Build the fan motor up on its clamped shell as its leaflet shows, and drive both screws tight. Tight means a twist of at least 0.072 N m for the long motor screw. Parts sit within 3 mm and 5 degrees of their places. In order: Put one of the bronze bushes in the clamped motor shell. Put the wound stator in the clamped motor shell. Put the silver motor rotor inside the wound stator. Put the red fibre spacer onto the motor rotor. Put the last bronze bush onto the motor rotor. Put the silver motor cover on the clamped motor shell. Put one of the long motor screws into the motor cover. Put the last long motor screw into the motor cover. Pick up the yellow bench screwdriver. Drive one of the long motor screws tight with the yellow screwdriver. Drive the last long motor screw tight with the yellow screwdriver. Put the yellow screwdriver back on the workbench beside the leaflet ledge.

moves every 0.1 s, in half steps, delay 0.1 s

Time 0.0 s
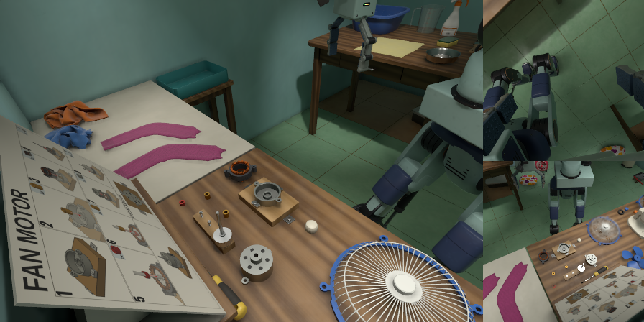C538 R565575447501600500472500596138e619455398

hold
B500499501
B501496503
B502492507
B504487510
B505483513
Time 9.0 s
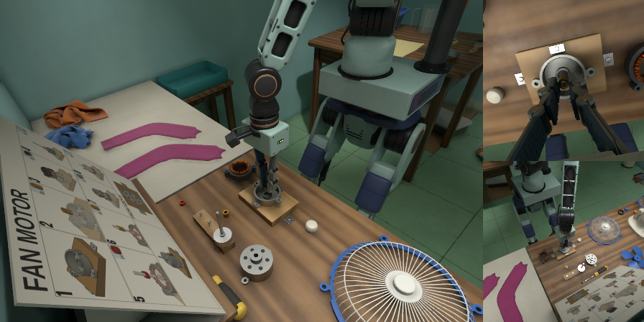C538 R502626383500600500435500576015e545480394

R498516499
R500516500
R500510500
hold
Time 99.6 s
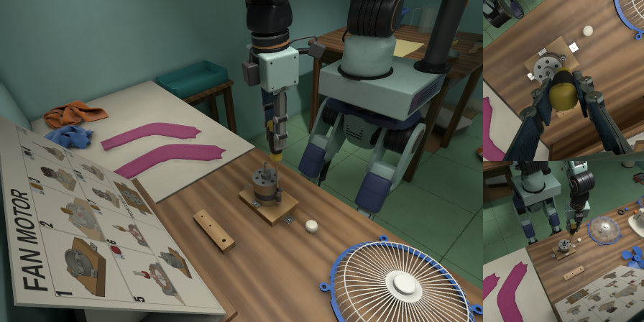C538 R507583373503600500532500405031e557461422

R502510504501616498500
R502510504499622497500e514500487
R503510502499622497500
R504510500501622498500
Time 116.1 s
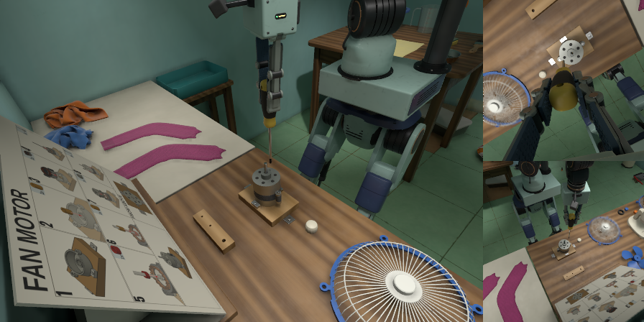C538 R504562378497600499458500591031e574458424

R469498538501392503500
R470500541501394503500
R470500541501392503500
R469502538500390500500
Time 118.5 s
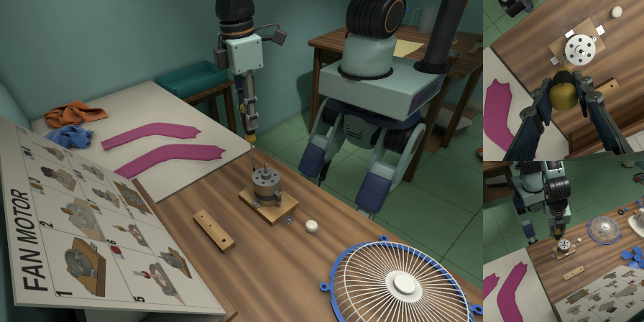C538 R494581390503600501534500406031e553460429

R500508500
R499516502498508499500
R501512503500548500500
R501504503500592500500
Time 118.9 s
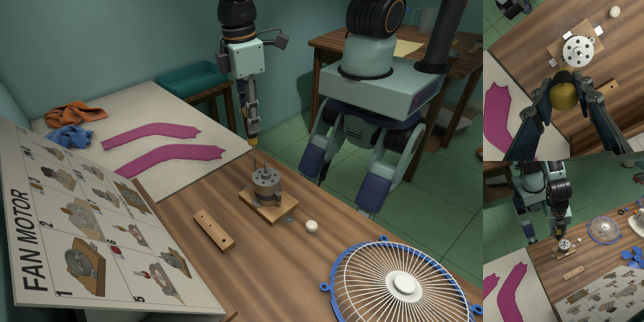C538 R494583390503600500528499404031e553461428

R501504503500616500500
R501504503500618500500
R502504501500618500500
R502504501500618500500
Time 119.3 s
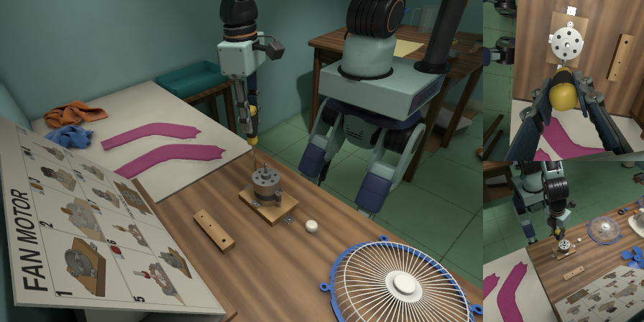C538 R495583391502600498447499415031e555460427

R502504501500620500500
R502502501498620499500
R500502500498620499500e513498485
R501502498501618498500
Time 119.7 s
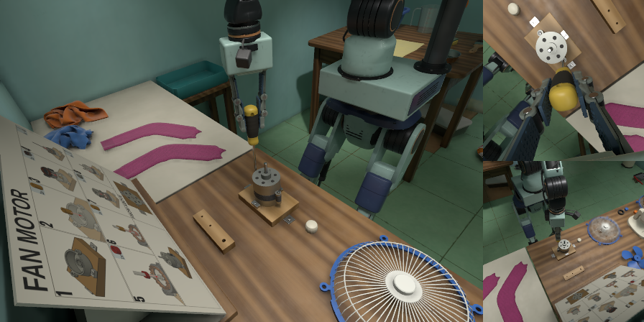C538 R495583391500600497401499489031e557460427

R501502498501618498500
R503502499500618500500
R502504501500620500500
R501504498500618500500
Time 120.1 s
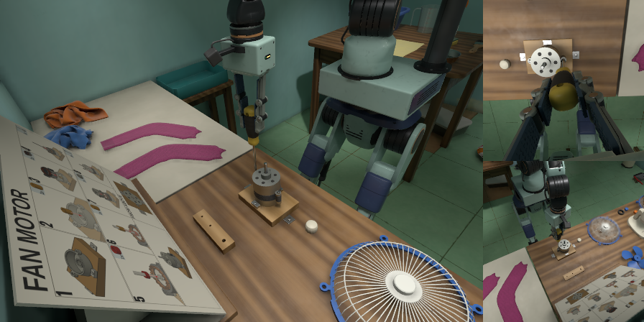C538 R496583391498600499430499571031e560460423

R499504497500618500500
R498504499500618500500
R498504499500618500500e510508471
R498504499500618500500
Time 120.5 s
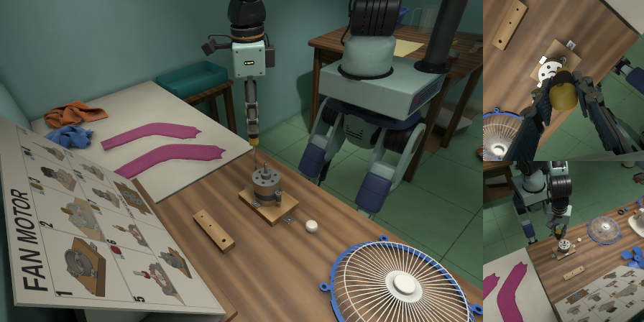C538 R496583391498600501511499599031e562460419

R498504499500618500500
R498504499500618500500
R497504498501618498500e510516458
R497504498503612499500
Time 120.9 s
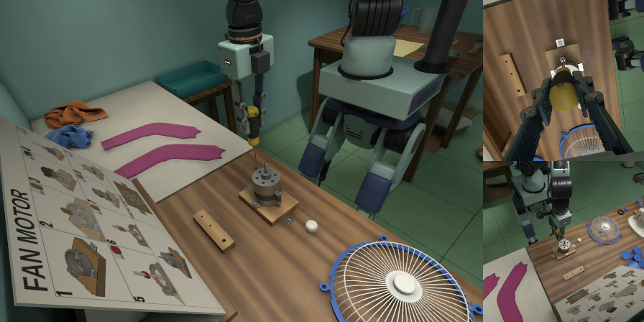C538 R495583391500600502584499554031e564462413

R499504497502570501500
hold
hold
R500504500500500500500
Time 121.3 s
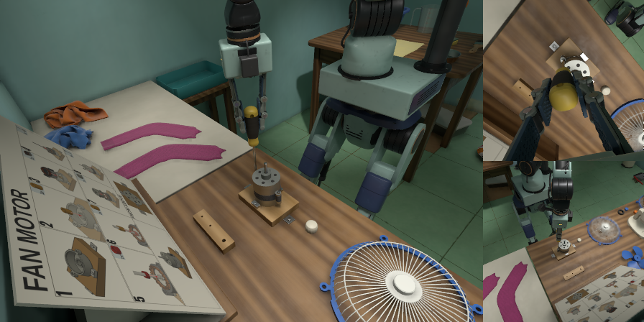C538 R495583390500600503599499514031e566464408

hold
R500502500
R500496500
R500490500500490500500
R502490501500450500500
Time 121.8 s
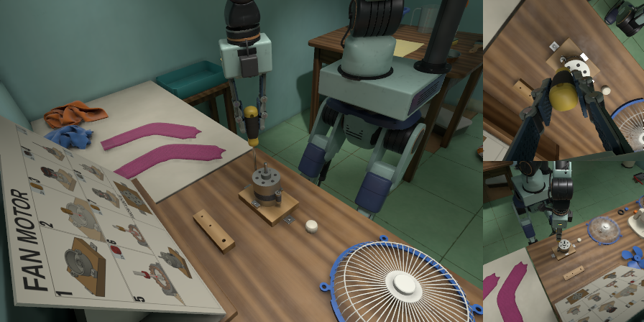C538 R495583390500600503599499514031e566464408

R502494501500406500500
R501498503500386500500
R501500503499382502500
R501500503499384502500
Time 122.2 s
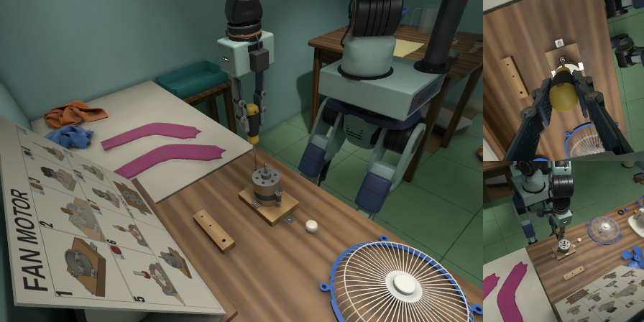C538 R495581390499600503574499567031e564462414

R503498502500384500500
R502498501500382500500
R499500502500382500500
R498500503500382500500
